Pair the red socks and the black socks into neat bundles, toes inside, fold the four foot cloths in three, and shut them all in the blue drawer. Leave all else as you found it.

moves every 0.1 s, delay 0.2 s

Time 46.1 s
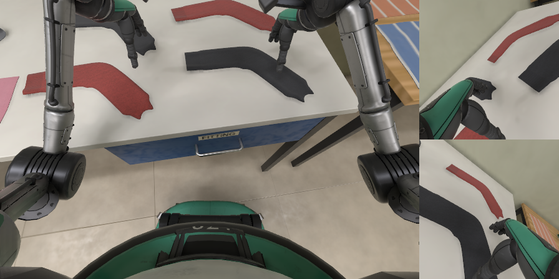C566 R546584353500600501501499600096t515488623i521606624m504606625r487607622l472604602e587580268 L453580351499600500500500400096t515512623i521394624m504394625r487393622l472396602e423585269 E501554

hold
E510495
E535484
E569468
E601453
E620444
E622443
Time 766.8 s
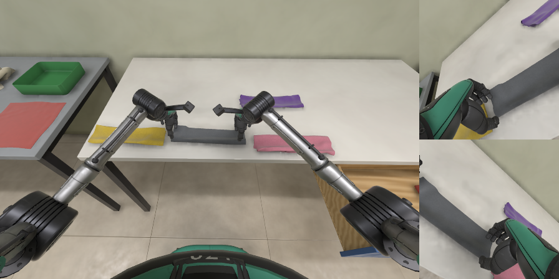C552 R528626357500599490500510599041t515519624i521574625m504575625r488575622l472577609e581589271 L464627358500599489499489401040t515481625i521425626m504426625r488425622l472423609e419590268 E500549

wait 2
R500502500t500495500i500506500m500506500r499505500l500505500 L501502499t500504500i500496500m500496500r500496500l500496500
R501505499t500494500 L502505499t500506500i500494500m500494500r500494500l500495500
R501507499r500504500l500504500 L503508499l500495500
R501508498 L504509499
R501509498 L505509499
R502510498 L505509498
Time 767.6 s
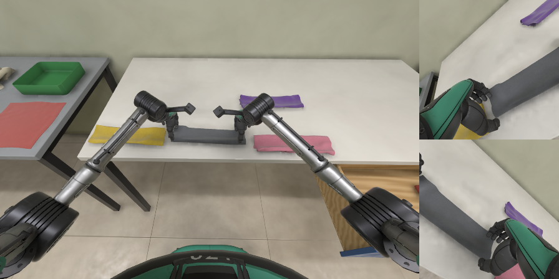C552 R529629356500599490500510599052t515513624i521580625m504580625r488580622l472582609e581589270 L465630358500599489499489401051t515486625i521420626m504420625r488419622l472417609e420590267 E500549

R502510499 L504509499
R501509498 L503509499
R500507499 L503508499
R500506499 L503506499
L502503499
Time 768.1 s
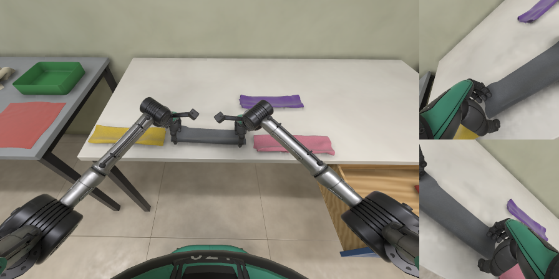C552 R529634356500599490500510599052t515513624i521580625m504580625r488580622l472583609e581590268 L467635357500599489499489401052t515486625i521420626m504420625r488419622l472417609e422592267 E500549

L501502499
Li500500499
hold
R501502499
R501502496 L500502496i499500500
R500501493 L500502492
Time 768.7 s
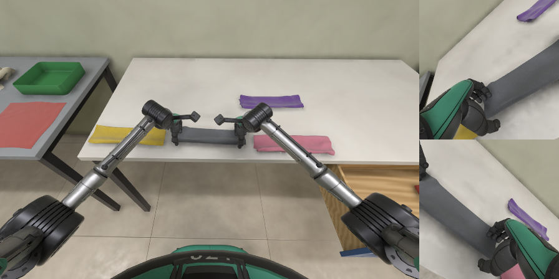C552 R529634356500600490500510600052t515513624i521580625m504580625r488580622l472583609e582590268 L468636357500599490499490401052t515487625i521420625m504420625r488419622l472417609e422592267 E500549

R500501490 L500502489i500500501
R500502488m500500501 L500502487
R500501487 L500502486
R500501486 L500502485i500501500m501500501
R501502485e508500493 L500502484
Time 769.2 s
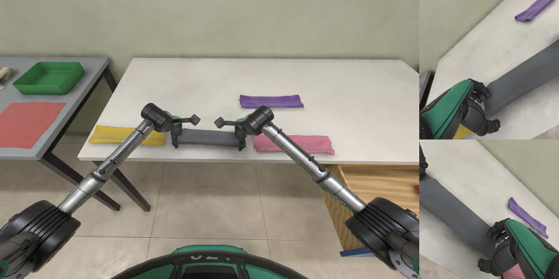C552 R529634351500600491500509600053t515513624i521580625m504581625r488580622l472583609e584591265 L468636352500600490499490400053t515487625i521419626m504419625r488419622l472417609e420593263 E500549

R501502484 L499502483
R500502483m500499500 L499502481
R500502482 L500503480
R500502480500500500500 L500503479500500500500m499500500
R501502479501500500500 L500503477501500500500
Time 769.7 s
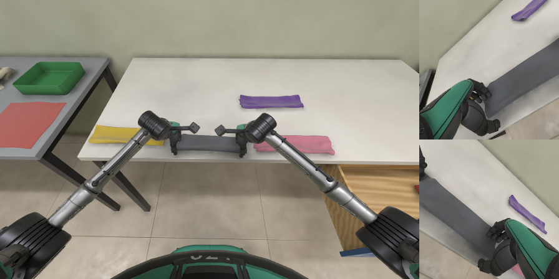C552 R529634344500600491500509600053t515513624i521580625m504581625r488580622l472583609e588592260 L468635345500600490499490400053t515487625i521419626m505419626r488419622l472417609e417594257 E500549

R500502479502500500500 L500503476502500500500e488500482
R500502480503500500500 L499504478503500500500m500501501
R500503483506500500500 L499505483505500500500
R500504487508500500500 L500505487508499500500i500501499
R500504491509500500500 L500506489509499500500
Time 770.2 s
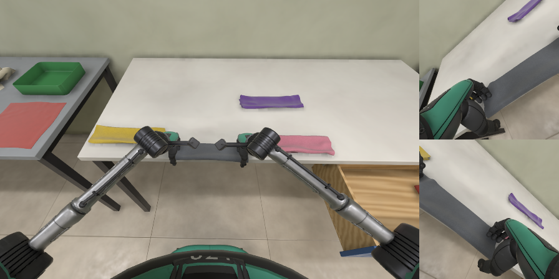C552 R530635334500600496500504600053t515513624i521580625m504580625r488580622l472583609e592593252 L468636334501600496499496400053t515487625i521419626m504419625r488419622l472417609e411595247 E500549

R500504492510500500500 L499506491510500500500m500502500
R500505494511500500500 L499507493510500500500i500499501
R500505495511500500500 L499507495510500500500
R500505496511500500500 L500506495510500500500m500503500
R500504496511500500500 L500506496510500500500
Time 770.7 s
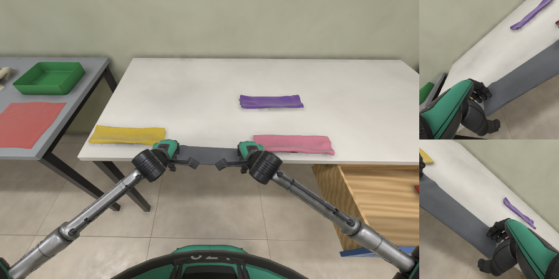C552 R530637331500599515500485599053t515513624i521580625m504581625r488580622l472583609e596593243 L469637331501599515500515401053t515487625i521420625m504418626r488419622l472417609e408595237 E500549

R500504497511500500500 L500506496511500500500
R500504497511500501500m499498500 L499506497511500500500
R500504498511500501500 L499506497511500500500m500504500
R500504499511500500500m500498500e500501490 L500505498511500500500m500504499
R499504500512500500500 L500505499511500500500
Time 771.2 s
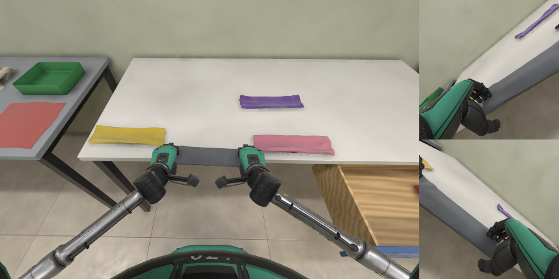C552 R530638330500594534500466594053t515513624i521580625m504581625r488580622l472583609e596593235 L469639330501594535499535406053t515487625i521420626m504419626r488419622l472417609e409596229 E500549

R500503500512500500500 L499505499511499500500e505502488
R500503499511500500500 L499504499511499500500
R499503499511500500500 L500504500511500500500
R499503500511500500500m500501500 L500504500511500500500
R500503501511500500500 L500504500510500500500m500501500
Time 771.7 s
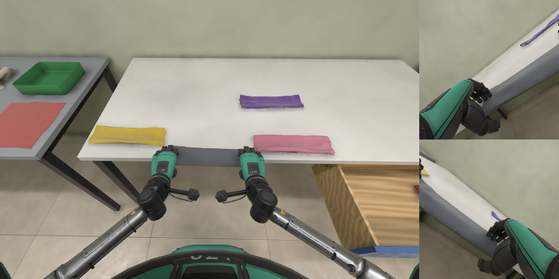C552 R530640330500584554500446584052t515513624i521580625m504579625r488580622l472583609e595595230 L469641330500584554500554416051t515487625i521420626m504421625r488419622l472417609e412597222 E500549

R500503501510500500500 L500503500510500500500m500500501
R500503500510500500500 L500503501510500500500
R500503501510501500500 L500503501510500500500m500499500
R500502501509501500500 L500503501510500500500
R500502501509500500500 L499503501509500500500m500499500
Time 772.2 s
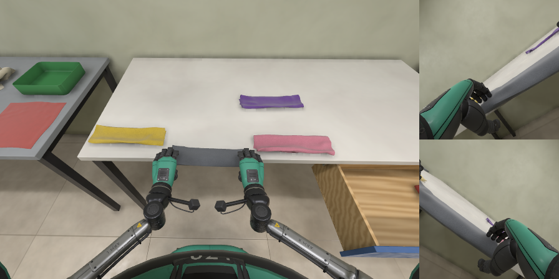C552 R530641331500573568500432573052t515513624i521580625m504580625r488580622l472583609e592596228 L469642331500574567499567426051t515487625i521420626m504421626r488419622l472417609e415598219 E500549

R500503501509500500500 L500502501508500500500
R501503501508500500500 L500502501508500500500m500499500
R500502501507500500500 L500502501508500500500
R500502501507500500500 L500502502508500500500
R500502501507500500500 L500502501507500500500
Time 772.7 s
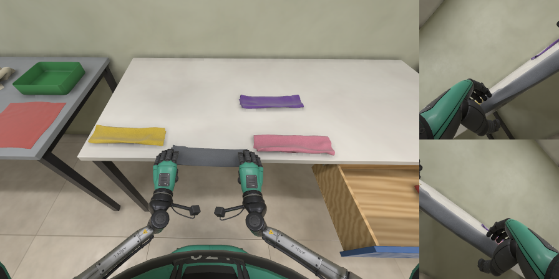C552 R530642332501562578500422562052t515513624i521580625m504580625r488580622l472583609e590597229 L469643332500562578499578438052t515487625i521420626m504420625r488419622l472417609e415599222 E500549

R500502501506500500500 L500502501506500499500
R500502501505500500500 L500502501505500500500
R500501501505500500500 L500501501505500500500
R500501501505500500500 L500500501504500500500
L501501500
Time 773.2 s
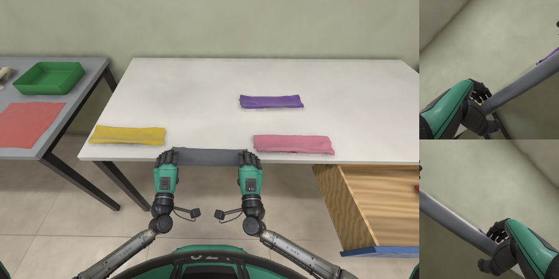C552 R530642333500553585500415553052t515513624i521580625m504580625r488580622l472583609e588598231 L468643333500553585500585447052t515487625i521420626m504420625r488419622l472417609e417599226 E500549

L501500500501500500500
hold
L500500500
hold
Rt500503500i500497500m500497500r500497500l500497500 Lt500498499i500503499m500503500r500503500l500504500
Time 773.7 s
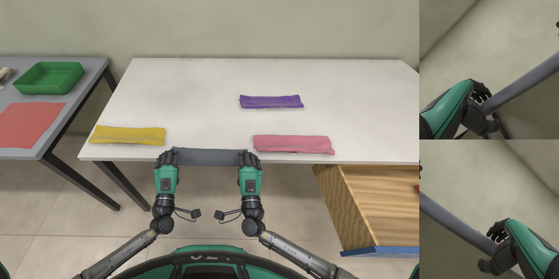C552 R530642333501550587500413550052t515513624i521580625m504580625r488580622l472582609e587599232 L469644333501550587500587450052t515487625i521420626m504420625r488419622l472417609e417600226 E500549

R500498500t500505500i500495500m500495500r500495500l500495500 L500498500t500495499i500506499m500505500r500505500l500506500
R500496499t500505500i500495500m500495500r500495500l500495500 L500496500t500495500i500505500m500505500r500505500l500506500
R500496499t500505500i500495500m500495500r500495500l500495500 L499496499t500496500i500504500m500505500r500505500l500506500
R500496499t500504500i500495500m500495500r500495500l500495500 L499496499t500496500i500504500m500505500r500505500l500506500
R500496500t499504500i500495500m500495500r500495500l500495500 L500496499t500496500i500505500m500505500r500505500l500506500
R500496500t499504500i500495500m500495500r500495500l500495500 L500495499t500496500i500504500m500505500r500505500l500505500
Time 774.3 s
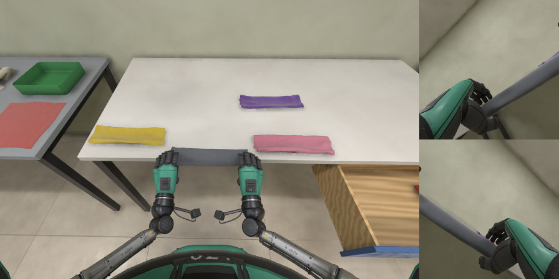C552 R530641333501550587500413550037t516520624i521572625m504572625r488572622l472574609e588598231 L468642333501550587500587450037t515480624i521428625m504428625r488428622l472427609e416599226 E500549

R500496500t500504500i500495500m500495500r500494500l500495500 L500496499t500496500i500504500m500505500r500505500l500505500
R500496499t500505500i500495500m500495500r500494500l500495500 L500496499t500496500i500505500m500505500r500505500l500505500
R500495499t500505500i500495500m500495500r500494500l500495500 L500495500t500496500m500505500r500505500l500505500
R500495499t500505500i500495500m500495500r500494500l500495500 L500495500t500496500i500504500m500505500r500505500l500505500
R500496500t500505500i500495500m500495500r500494500l500495500 L500496499t500496500i500505500m500505500r500505500l500505500
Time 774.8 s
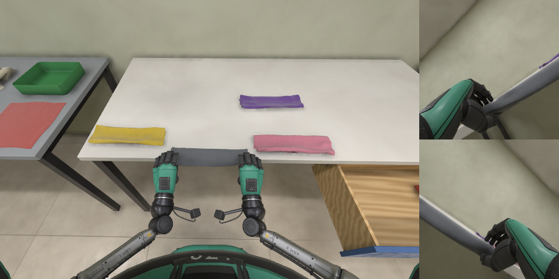C552 R530639332501550587500413550024t515526625i521565625m504564625r488564622l472567609e589598231 L469640332501550587500587450025t515475624i521434625m504435625r488435622l472435609e415599225 E500549

R500496500t500505500i500495500m500494500r500494500l500495500 L500496499t500496500m500505500r500505500l500505500
R500496500t500505500i500495500m500494500r500494500l500495500 L500495500t500495500i500505500m500505500r500505500l500505500
R500496499t500506500i500495500m500494500r500494500l500495500 L500496500t499495500i500505500m500505500r500506500l500505500
Rt500506500i500495500m500494500r500494500l500495500 L500498499t499495500i500505500m500505500r500506500l500505500
Rt500506500i500495500m500494500r500494499l500495500 Lt500495500i500505500m500505500r500506500l500505500
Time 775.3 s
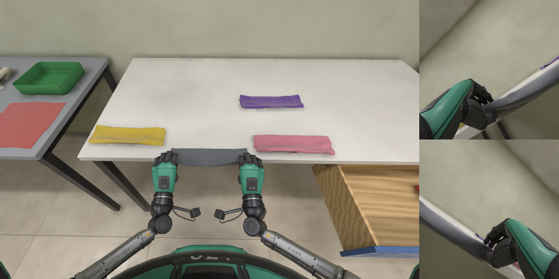C552 R530637332500550587500413550008t515533625i521557626m504556626r488554622l472559609e590597230 L469638332501550587500587450011t515468624i521441625m504443625r488443622l472443609e415599224 E500549

Rt500506500i500494500m500494500r500495499l500495500 Lt500495500i500505500m500505500r500506500l500505500
Rt500507499i500494499m500494499l500495500 Lt500494500i500505500m500506500r500506500l500505500
Rt500508499i500494498r500498500l500495500 Lt500493499i500506499m500506499
Ri499497499 Lt500495499i500507499m500506499
Rt501519493i498490496m501494497 Lt501488497m500505498
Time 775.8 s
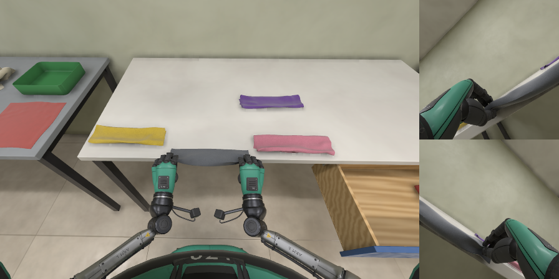C552 R530636332501550587500413550000t515537626i522551626m503549626r488547621l472551609e590597230 L469638332501550587500587450003t515466626i521447626m504448627r488452622l472450609e415599224 E500549

Rt504533484i498482492m502490494 Lt503472489i498514494m501509495
Rt506542476i498476488m502487492 Lt505458480i498521490m502513493
Lt506455476i498522489m502514492
hold
hold
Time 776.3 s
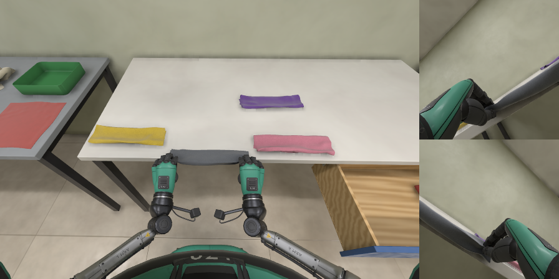C552 R530637332501550587500413550000t514540625i521551626m503549626r488547621l472549609e590597230 L469637332501550587500587450000t514464625i521449626m502450626r488453622l472451609e415599224 E500549

hold
L500500501t506457477
hold
R500500502
hold
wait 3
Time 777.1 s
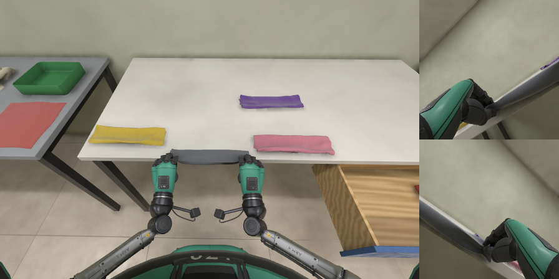C552 R530637332500550587500413550000t514541625i521551626m503549626r488547621l472549609e590597230 L469637332500550587500587450000t515464625i521449626m503450626r488453622l472451609e415598224 E500549

hold
R501501501t506539478i498477489
R501502501t504527486i499487494m502497497r499508502l498507501
R500503501t502498498i500513502m501516501r498524503l497521502
R500504502t501474500i500526500m500527501r498535501l499529501
R500503502t500467501i500528499m501529500r500524499l502527499
R500503501t499467500m501518499r502509498l502514498
R500503501t500487499m501508499r502504498l502507498
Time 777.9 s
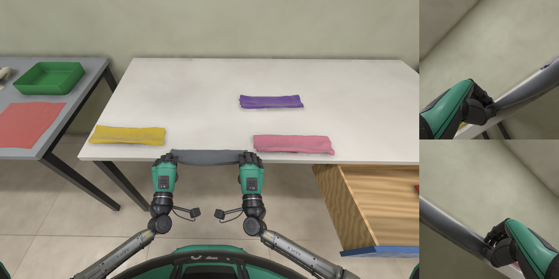C552 R530638333501550587500413550038t515521625i521574626m503574627r486579623l470578611e589598231 L469637332500550587500587450000t515464625i521449626m503450626r488453622l472451609e415599224 E500549

R500503501t500499500
R499502501
R499503500t500503500
R500503500
R500503501
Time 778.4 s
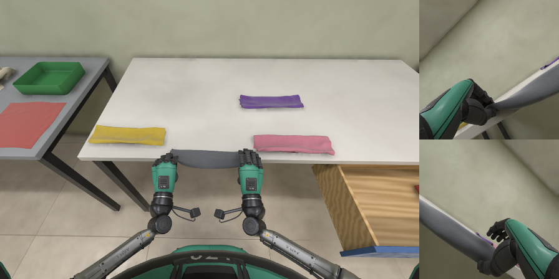C552 R530639333501550587500413550057t515511624i521583625m504582626r488583621l472585609e588598231 L469637332500550587500587450000t515464625i521449626m503450626r488453622l472451609e415598224 E500549

R500503501
R500503501
R500503500
R500503500
R500503501
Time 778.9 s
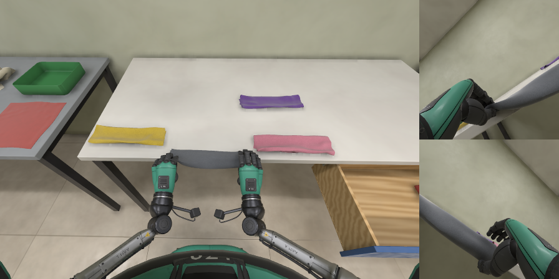C552 R530641333500550587500413550056t515511624i521583625m504582626r488583621l472585609e588598232 L469637332500550587500587450000t515464625i521449626m503450626r488453622l472451609e415598224 E500549

R500503501
hold
R500502500
hold
R500501501
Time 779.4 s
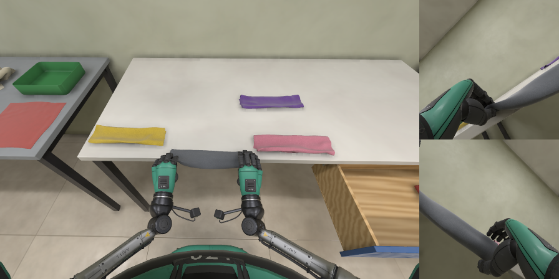C552 R530642334501550587500413550056t515511624i521583625m504582626r488583621l472585609e587599232 L469637332500550587500587450000t515464625i521449626m503450626r488453622l472451609e415598224 E500549

hold
hold
hold
R500499503
R500498505
R500498507
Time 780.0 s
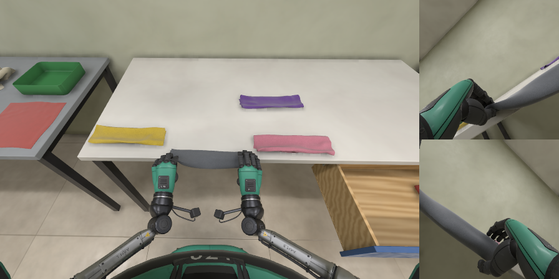C552 R530643334501550587500413550056t515511624i521583625m504582626r488583621l472585609e587599233 L469637332500550587500587450000t515464625i521449626m503450626r488453622l472451609e415598224 E500549

R500498507
hold
hold
hold
R500500500
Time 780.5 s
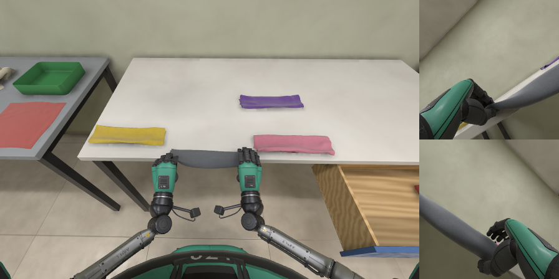C552 R530642337501550587500413550056t515511624i521583625m504582626r488583621l472585609e587599234 L469637332500550587500587450000t515464625i521449626m503450626r488453622l472451609e415598224 E500549

hold
R500500498
R499500496
R499501495
R500502494
R500503494
R500503495
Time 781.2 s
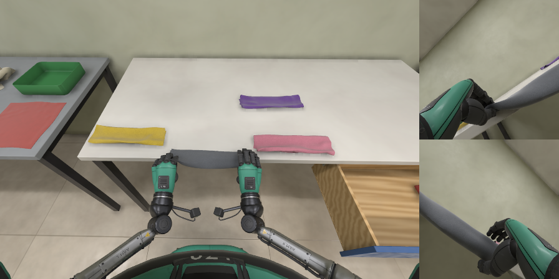C552 R530642334501550587500413550056t515511624i521583625m504582626r488583621l472585609e587599233 L469637332500550587500587450000t515464625i521449626m503450626r488453622l472451609e415598224 E500549

R500504496
R500504497
hold
hold
hold
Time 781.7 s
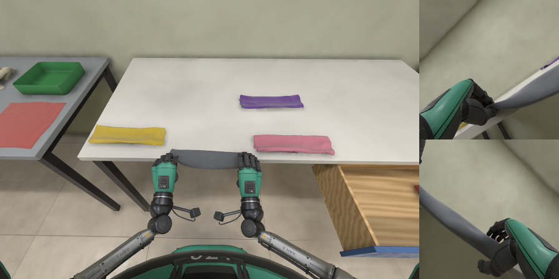C552 R530644333501550587500413550057t515511624i521583625m504583625r488583621l472585609e587599232 L469637332500550587500587450000t515464625i521449626m503450626r488453622l472451609e415598224 E500549

hold
Rm499498499
hold
R500500502
R500500504
R500500507
R500500508
R500500509m501499500
R500500508
R500500507m501499501
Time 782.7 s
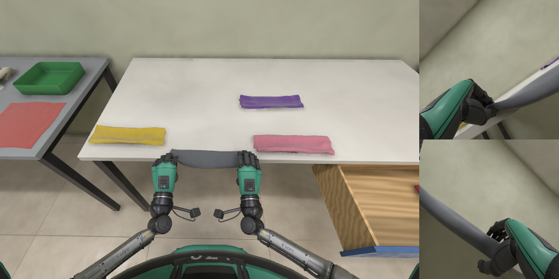C552 R530644336501550587500413550056t515511624i521583625m504582625r488583621l472585609e586599234 L469637332500550587500587450000t515464625i521449626m503450626r488453622l472451609e415599224 E500549

R500500506
hold
hold
hold
Rm499500500
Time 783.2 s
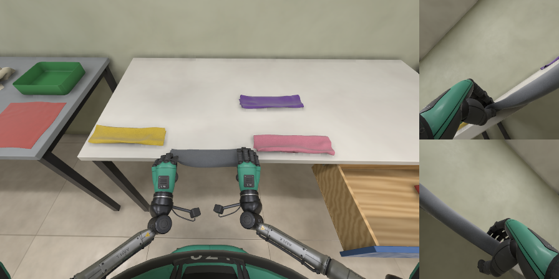C552 R530644338501550587500413550056t515511624i521583625m505582626r488583621l472585609e585600235 L469637332500550587500587450000t515464625i521449626m503450626r488453622l472451609e415598224 E500549

R500501501
R500501503
R500500504
R500500505
R500500505
R500500504
hold
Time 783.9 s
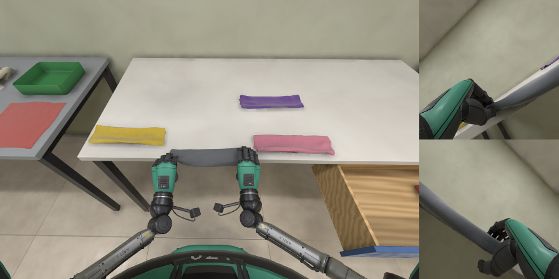C552 R530644340501550587500413550057t515511624i521583625m504583626r488583621l472585609e584600236 L469637332500550587500587450000t515464625i521449626m503450626r488453622l472451609e415599224 E500549

Rm500499499
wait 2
R500499500
R500497500m501499500
R500496500
R500495500
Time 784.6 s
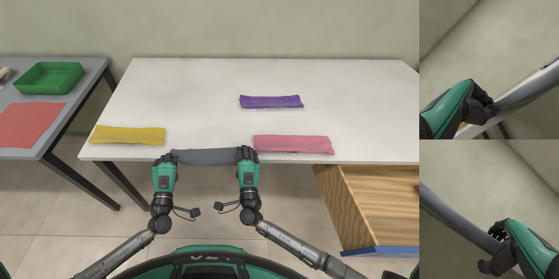C552 R530644340501550587500413550056t515511624i521583625m504582625r488583621l472585609e585600236 L469637332500550587500587450000t515464625i521449626m503450626r488453622l472451609e415598224 E500549

R500496499
R500497498m499501500
R500498497
R500499496
R500499495m500500501
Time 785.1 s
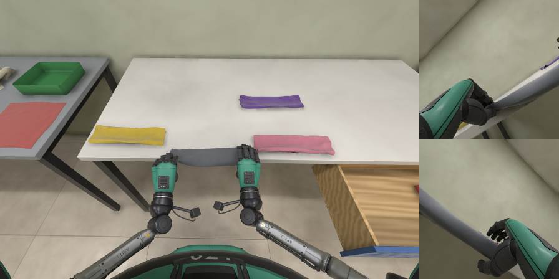C552 R530642339501550587500413550056t515511624i521583625m504582625r488583621l472585609e585599235 L469637332500550587500587450000t515464625i521449626m503450626r488453622l472451609e415598224 E500549

R500499494
R501499495
R500500496
R500500497
hold
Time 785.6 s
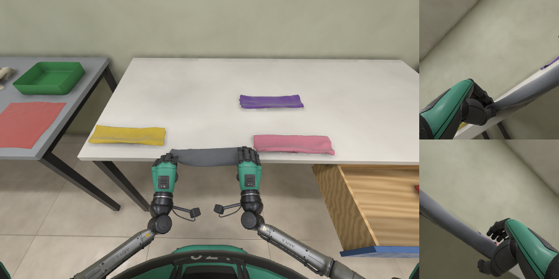C552 R530642337501550587500413550056t515511624i521583625m504582626r488583621l472585609e586599234 L469637332500550587500587450000t515464625i521449626m503450626r488453622l472451609e415598224 E500549

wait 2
R500499500t500505500i500495500m500494500r500495500l500494500
R500497499t500511500i500489500m500489500r500489500l500488500
R500496498t500512500i500488500m500487500r500488500l500487500
R500496498t500511500i500488500m500488500r500488500l500488500
R500497499t500509500i500495500m500494500r500495500l500494500
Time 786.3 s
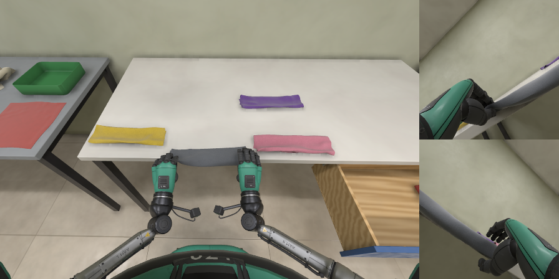C552 R530641336501550587500413550041t515519624i521575626m504574626r488575621l472576609e587599233 L469637332500550587500587450000t515464625i521449626m503450626r488453622l472451609e415598224 E500549

R501497499t500502500i500495500m500496499r500495500l500497500
R500496499t500504499i500495499m500496499r500495500l500496500
R500496499t500506499i500494499m500496499r500492500l500493500
R500496498t500506498m500497499
R500497498t500504499m500498500r500495500l500496500
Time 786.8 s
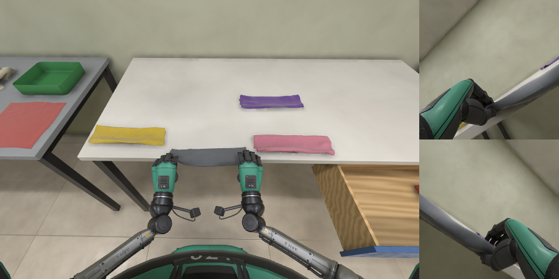C552 R530639335500550587500413550019t515529624i521563625m504563625r488562622l472564609e588598232 L469637332500550587500587450000t515464625i521449626m503450626r488453622l472451609e415598224 E500549

R500497498t500503500i500498500m500498500l500497500
R500497499t500503500i500498500m500498500
Rt500505499i499496499m500497499r500498500l500498500
R500499500t500506498i499496499m500496499r500498500l500498500
Rt500502500i500498500m500498500r500498500
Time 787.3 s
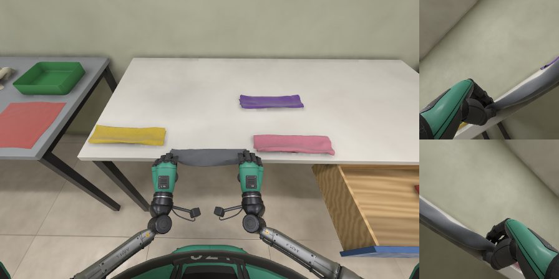C552 R530637334501550587500413550011t516534623i521560625m504560625r488557622l472559609e589598232 L469637332500550587500587450000t515464625i521449626m503450626r488453622l472451609e415598224 E500549

Rt500499501r500498500l500498500
Rt500498501
Rr500498500l500498500
Rt500498500m500499500r500498500
Ri500500501m500499501
Rt500498501i500501501
hold
Rr500499500l500499500
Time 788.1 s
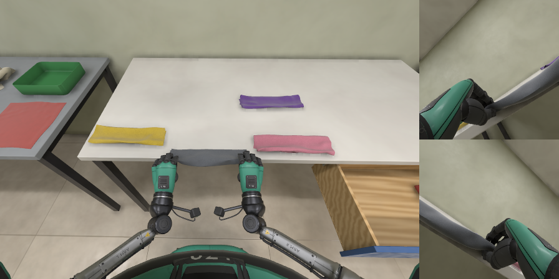C552 R530637334501550587500413550011t515532624i521558625m504557625r488553622l472555609e589598232 L469637332500550587500587450000t515464625i521449626m503450626r488453622l472451609e415598224 E500549

Rt500501500i500499500m500499500r500498500l500498500
hold
Rm500499500
Rt500501500i500499500m500499500l500499500
R500500499t500509498i500495499m500497499
R500499498t502521493i499489496m501494498r500499500
R500498497t503528488i499485493m501491496l500499500
R500497497t503527488i499484493r500498500
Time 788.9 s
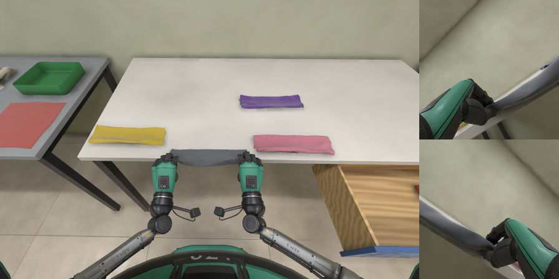C552 R530637334501550587500413550003t516537623i521555625m504555625r488551622l472553609e589598231 L469637332500550587500587450000t515464625i521449626m503450626r488453622l472451609e415598224 E500549

R500498498t503528487m500491496l500499500
R500499499i498483493
Rt503530485i498482492m500490495r500498499l500499500
Rt503530485i499480491m501489495r500498499l500499500
Rt504530484i502479491
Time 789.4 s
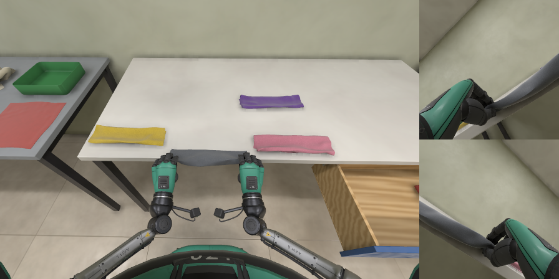C552 R530636333501550587500413550001t516539623i519557626m504553625r487550622l472551609e590598231 L469637332500550587500587450000t515464625i521449626m503450626r488453622l472451609e415598224 E500549

Rt503531484i498479491r500498500l500499500
Rt503531484i496480491m500489495
Rt505531483i501477490
Rm501488494l500499500
Rt504531482i499476489r500499500
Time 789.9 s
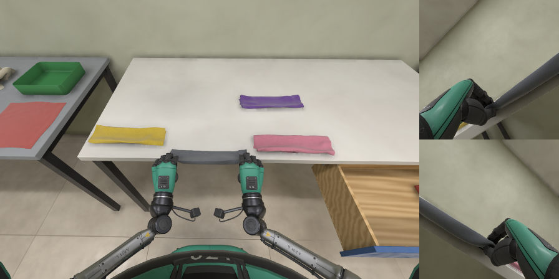C552 R530636333501550587500413550000t516542622i520556626m503553625r487548622l472550609e590598231 L469637332501550587500587450000t515464625i521449626m503450626r488453622l472451609e415599224 E500549

hold
hold
hold
R501497501497500500500 L500497501497500500500
R501493501494500500500 L500493502494500500500
R500490502492500500500 L499490502492500500500
